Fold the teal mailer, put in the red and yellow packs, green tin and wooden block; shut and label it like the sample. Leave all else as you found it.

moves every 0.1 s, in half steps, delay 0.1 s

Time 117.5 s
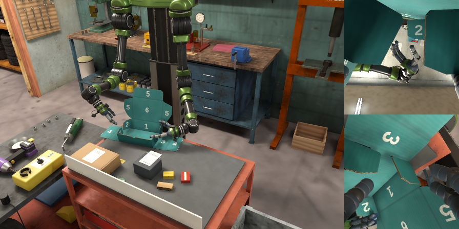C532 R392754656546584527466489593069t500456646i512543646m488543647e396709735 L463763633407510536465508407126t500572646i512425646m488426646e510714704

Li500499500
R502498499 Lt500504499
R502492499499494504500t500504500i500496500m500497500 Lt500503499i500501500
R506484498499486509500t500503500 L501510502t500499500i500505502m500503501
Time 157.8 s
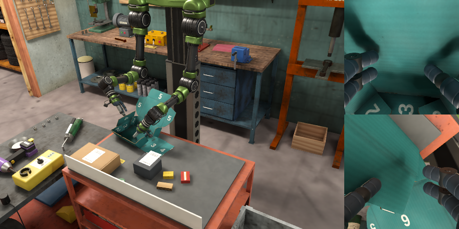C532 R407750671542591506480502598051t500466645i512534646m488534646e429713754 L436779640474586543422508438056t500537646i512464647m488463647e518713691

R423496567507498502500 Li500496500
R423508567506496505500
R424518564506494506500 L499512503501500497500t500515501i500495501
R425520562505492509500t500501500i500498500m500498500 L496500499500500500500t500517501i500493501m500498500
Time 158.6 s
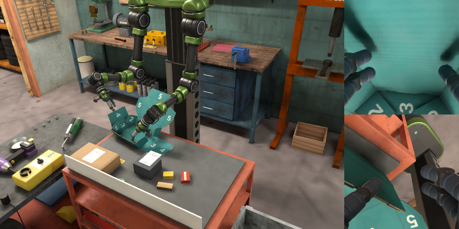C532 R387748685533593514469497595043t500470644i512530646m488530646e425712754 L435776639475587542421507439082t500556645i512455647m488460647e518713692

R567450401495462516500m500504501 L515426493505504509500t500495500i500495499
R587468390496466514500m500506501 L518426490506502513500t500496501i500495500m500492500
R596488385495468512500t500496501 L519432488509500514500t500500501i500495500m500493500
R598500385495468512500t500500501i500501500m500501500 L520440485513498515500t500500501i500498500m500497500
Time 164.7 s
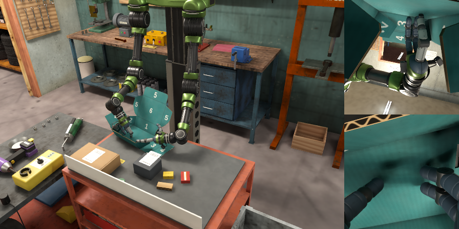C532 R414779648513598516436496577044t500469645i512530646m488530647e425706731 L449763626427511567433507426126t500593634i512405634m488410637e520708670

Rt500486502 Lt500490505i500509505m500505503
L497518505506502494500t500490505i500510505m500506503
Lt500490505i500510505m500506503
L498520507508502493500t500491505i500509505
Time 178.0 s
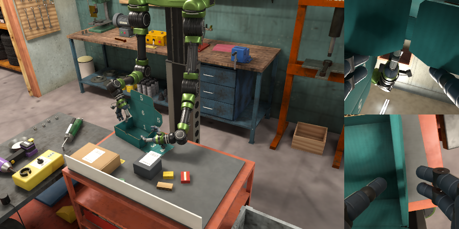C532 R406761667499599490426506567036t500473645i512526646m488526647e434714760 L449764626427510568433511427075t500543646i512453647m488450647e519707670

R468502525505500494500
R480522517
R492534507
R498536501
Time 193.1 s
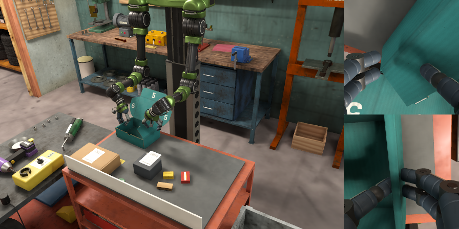C532 R406769664499599488418506558003t500485643i512505644m488505645e433713757 L457755629494594533402489515048t500531645i512466647m488466646e518711683

L479544507461554542500t500505501
L485546499468552544500t500505501
L489546497472548543500
L491534497481534531500
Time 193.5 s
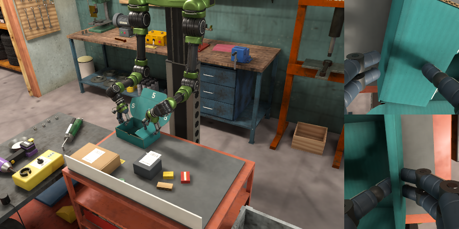C532 R406769664499599488418506558003t500485643i512505644m488505645e433713757 L453761629479596516415474547051t500535646i512466647m488466646e520712688

L496520499488520516500
L497508499495508506500t500501500
hold
Lt500500499
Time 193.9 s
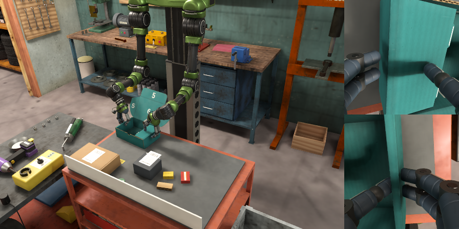C532 R406769664499599488418506558003t500485643i512505644m488505645e433713757 L452764629470595512425469558053t500536646i512466647m488466646e521713689

hold
L499508503493500492500t500497499i500502500m500501500
L495518506482500476500t500491499i500506499m500506500
L494530508474498464500t500484497i500511498m500511498
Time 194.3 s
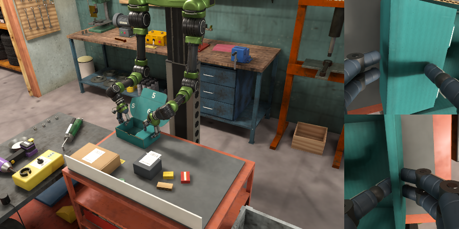C532 R406769664499599488418506558003t500485643i512505644m488505645e433713757 L452765629472595511424471559052t500536645i512467647m488467646e521713689

L492536509471498461500t500476494i500517496m500517496
L495538506475498468500t500484496i500512497m500512497
L497540503483500478500t500495500i500507500m500506500
L499544503489500487500t500502501i500502501m500501501
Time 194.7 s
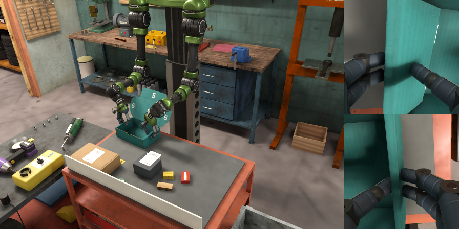C532 R406769664499599488418506558003t500485643i512505644m488505645e433713757 L452770629491599496420495560027t500520642i512476644m488476644e520713691

L500544500493500492500t500506502i500497501m500497501
L504540499496500493500t500503501i500501500m500501500
L503532497496500495500
L505522496496500495500t500498501i500503500
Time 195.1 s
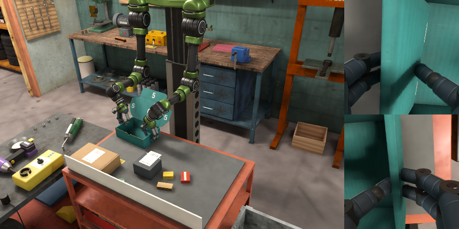C532 R406769664499599488418506558003t500485643i512505644m488505645e433713757 L453776629496600492420502560032t500524643i512475646m488475645e520713692

L505514494496500495500
L505508496
L505506496497500497500t500497500i500502500m500502500
L505504496t500496499i500502500m500503500
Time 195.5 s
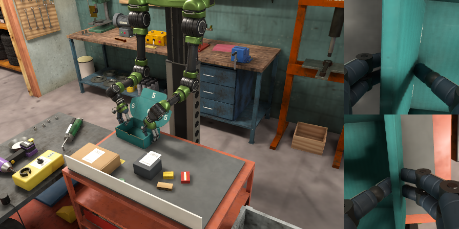C532 R406769664499599488418506558003t500485643i512505644m488505645e433713757 L453778629498600490420504560029t500523644i512477646m488476645e520713692

L506504494t500495499i500503500m500503500
L506502494500500500500
L508502493503500501500t500494499i500503500m500503500
Lt500493499
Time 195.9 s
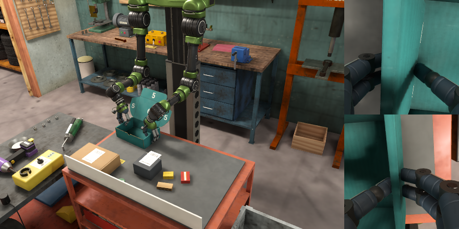C532 R406769664499599488418506558003t500485643i512505644m488505645e433713757 L454778629499599490421505560026t500523644i512480646m488479645e520713692

L508502493503498503500t500492498i500503499m500503499
L508502493t500491497i500503499m500503499
L508504493503498503500t500490497i500503499
L508502493t500489497i500503499m500503500
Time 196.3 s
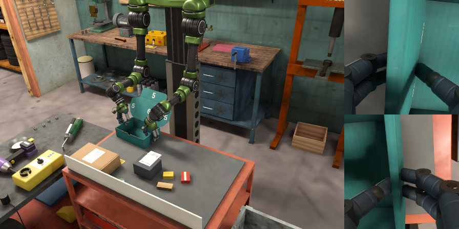C532 R406769664499599488418506558003t500485643i512505644m488505645e433713757 L454778628497600491420503560024t500523645i512482645m488482645e520713692

Lt500488497i500503499
L506502494t500487496i500503499m500503499
L505502494500500500500t500485496i500505499m500504499
Lt500485495i500506498m500505498
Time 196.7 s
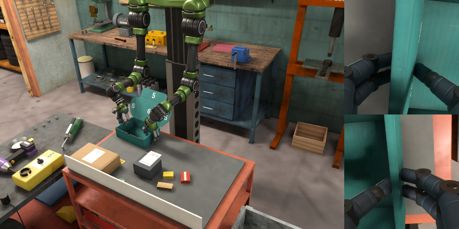C532 R406769664499599488418506558003t500485643i512505644m488505645e433713757 L455778628496600492420501560019t500521644i512485644m488485644e520713692

Lt500485495i500506498m500506498
L503500497t500486495i500507498m500507498
Li500508498m500507499
Lt500487495i500508497m500507498
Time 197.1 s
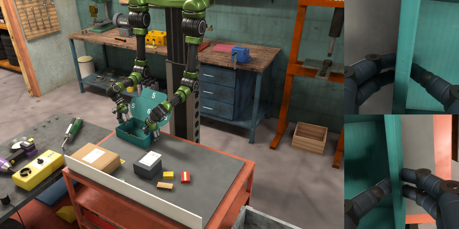C532 R406769664499599488418506558003t500485643i512505644m488505645e433713757 L455778628496600492420501560010t500515643i512488644m488488643e520713691

Lt500486495i500509497m500508498
Lt500486495i500510497m500509497
Lt500488495i500510497m500510497
Lt500486494i500512496m500511496
Lt500485493i500513495m500512495
Lt500484493m500512495
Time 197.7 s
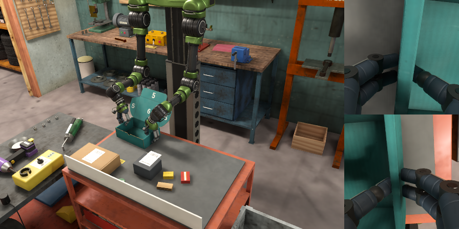C532 R406769664499599488418506558003t500485643i512505644m488505645e433713757 L455778627496600492420502560004t500511643i512490644m488490644e520713691

Lt500483492i500514494m500513495
R501520504 Lt500490496i500508497m500507497
R501516502 Lt500499500i500501500m500501500
R503514501 Lt500502500i500499500m500499500
R503512501 Lt500503500i500497500m500497500
R502508499 Lt500503500i500497500m500496500
R502506499 Lt500507500i500491500m500492500
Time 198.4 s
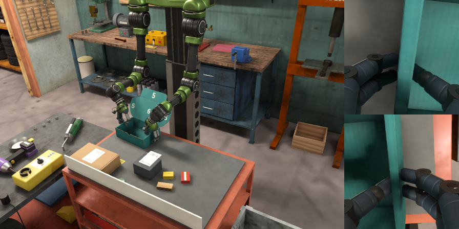C532 R406769664499599488418506558003t500485643i512505644m488505645e433713757 L455778627496600492420502560009t500514644i512488645m488488644e520713691

R502504499 Lt500511501i500488501m500488501
Li500489502m500489502
L503488501501500502500t500507502i500492502
L503462501503500503500t500504501
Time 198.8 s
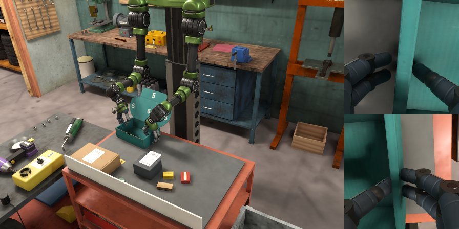C532 R406769664499599489418506558003t500485643i512505644m488505645e433713757 L455778627496600492420502560028t500523644i512478645m488478645e520713691

L503436501504500507500m500498501
L503418501507500508500
L504414501507500508500
L508418498506500506500
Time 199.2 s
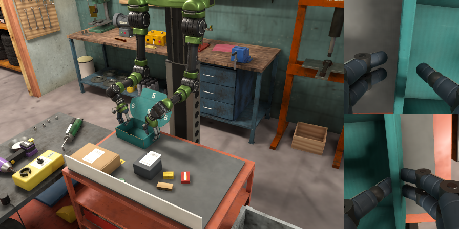C532 R406769664499599489418506558003t500485643i512505644m488505645e433713757 L455770627493600494420498560036t500527645i512474647m488474647e521713692

L517434488508500504500
L531460478508500499500
L535488472
L527514479
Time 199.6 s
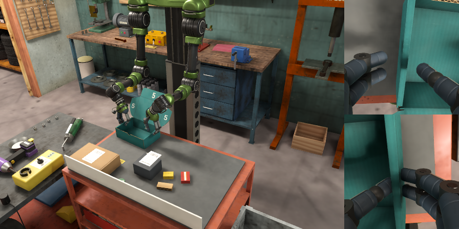C532 R406769664499599489418506558003t500485643i512505644m488505645e433713757 L457759626490600498420493560036t500527645i512474647m488474647e521713690

L515530489502500499500
Ri500480490m500478489 L506534498
L503536501
L503536501
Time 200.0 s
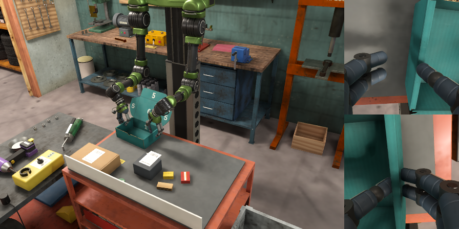C532 R406769664499599489418506558003t500485643i512505644m488505645e433713757 L460762623491600500420493560036t500527645i512474647m488474647e520712689

L503540501t500501501
L504538501
Lt500502503
hold
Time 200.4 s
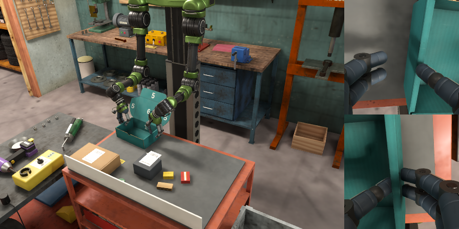C532 R406768664499599488418506558003t500485643i512505645m488505645e433713757 L460763623488599500421490560035t500526643i512474647m488474647e520712688

hold
R502504499t500516493i500489495m500488494 Lt500502504
R502500499t500501500i500499500m500499500
Rt500499500i500501500m500501500
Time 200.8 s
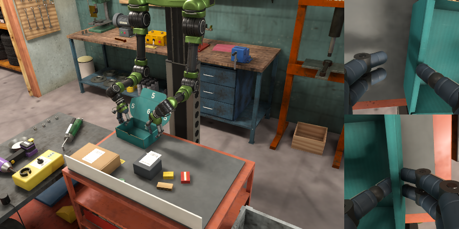C532 R406768664499599488419506558004t500484644i512506645m488505645e433713757 L460763623487599501421489560035t500526644i512474647m488474647e520712688

Rt500498500i500502500m500502500 Lt500503504
Rt500497500i500503500m500503500
Rt500493500i500511500m500511500 Lt500504504
Rt500486501i500518501m500519501 Lt500504504
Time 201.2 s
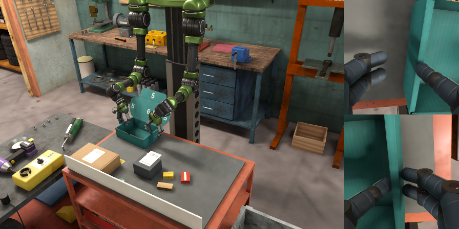C532 R407768665499599489418506558010t500481644i512508645m488508646e433713757 L460763623487599501421489560035t500526645i512474647m488474647e521712688

Rt500489501
Rt500495501 Lt500504504
R499496496t500502501
R500476494502502499500 Lt500504503
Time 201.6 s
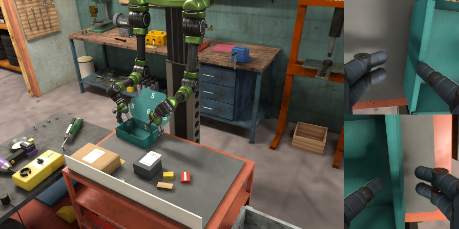C532 R407768664499599489418506557038t500470645i512525646m488525647e433713757 L460763623487599501421489560035t500527646i512474647m488474647e521712688

R500454494501504497500
R497442497t500501500
R490446503501504496500 L503534503
R477466514503504495500 L501518502498498494500t500505502
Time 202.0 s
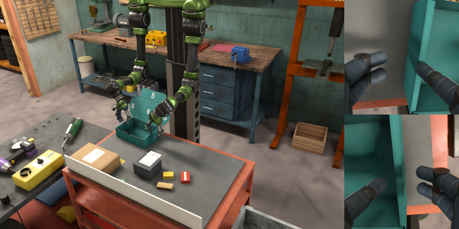C532 R407762664500599489419506559036t500473646i512526646m488526647e433713756 L460763623487599501421489560036t500527646i512474647m488474647e521712688

R466486519506502494500 L498500501499500496500
R470510518 L498486501499500498500
R482524510 L496474501t500504501
R494534508 L497474503
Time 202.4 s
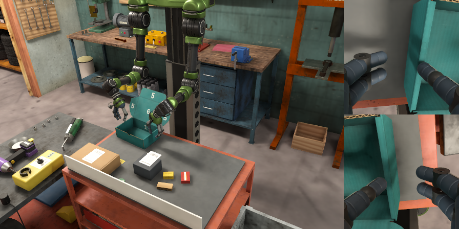C532 R402760666502600491420507560036t500473646i512526646m488526647e431713756 L460762623487599502421489560038t500530648i512474647m488474647e521713688

R500534506 Lt500499499
R502534506 Lt500497498
R502538506 Lt500496498
R502538506
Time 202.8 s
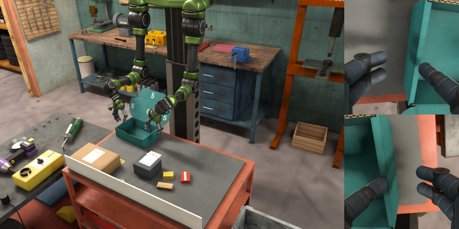C532 R402763667503599490420508560035t500474645i512526646m488526647e431713756 L460759623488599501421490560038t500529647i512474647m488474647e521712688

Rt500498502
L497502499
hold
Rt500496504
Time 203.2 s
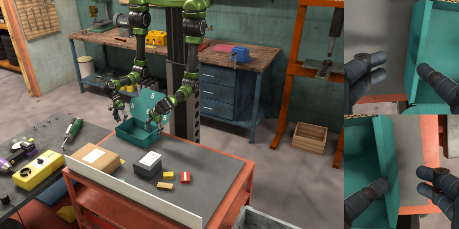C532 R402763666504599489420510559034t500475643i512526646m488526647e431713756 L460759623488599501421490560036t500527646i512474647m488474647e520712688

hold
Rt500495504
hold
Rt500494504 L496502499
hold
Rt500494504
Rt500493504
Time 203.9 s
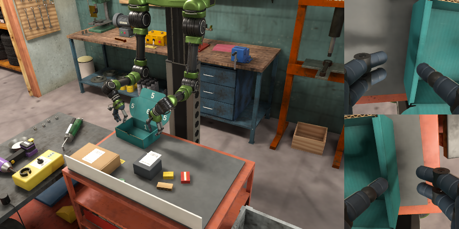C532 R402763666504599488420510559034t500474645i512526646m488526647e431713756 L460759623488599501421490560036t500527646i512474647m488474647e520712688

hold
hold
R501516504503500503500 L525492454495480497500t500503500i500497500m500497500
R502498499501500502500t500493504 L554482412492460496500t500504500i500496500m500496500
R501484497t500493503 L578474374488444495500t500505500i500494500m500494500
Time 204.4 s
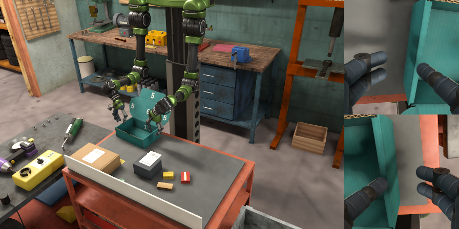C532 R402763667504599488420511559035t500473646i512526646m488526647e431713756 L461759622488599500420490559037t500528646i512474647m488474647e520712688

R497476503501500502500 L589472365487438494500t500503500i500497500m500497500
R459474530 L593470363486438494500t500505500i500495500m500495500
R418476564t500501499 L595468365486436494500t500503500
R381488588t500505497 L593468365486436494500t500506500i500494500m500494500
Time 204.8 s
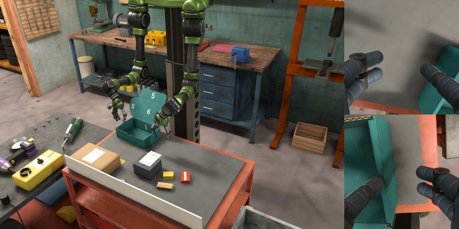C532 R400760667504599488420511559042t500467649i512526646m488526647e431713756 L473755601492599491405495531046t500532646i512469647m488469647e521712682

R373500595 L591468364485436492500t500503500i500496500m500497500
R403506571 L590470362485436492500t500506500i500494500m500494500
L590472360485438492500t500503500i500496500m500496500
R480502515t500501500 L592472359484436495500t500506500i500494500m500493500
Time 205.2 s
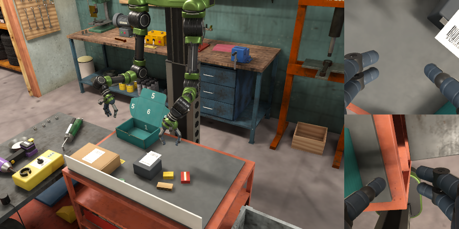C532 R382759680504599487420511559037t500472646i512526646m488526647e428713757 L488750579500598483400500497056t500537646i512464647m488464647e522709673

L594470359484436495500t500503500i500496500m500496500
L594470361483436493500t500506500i500494500m500494500
L592468361485438492500i500496500m500497500
L590470362485438492500t500507500i500494500m500494500
